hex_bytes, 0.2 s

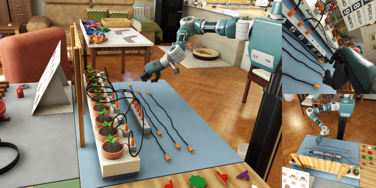R 65 502 1238, -18 92 35, -97 -11 -21, 10, tips 18 29 106, 18 65 107, 6 43 74, -10 40 66, -21 39 59. Base. Camera 1414, 2 42 91, 100 -5 0

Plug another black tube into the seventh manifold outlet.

68D73F9C58306AB73BE6B800800800800800800800800800800800800800800800800800800
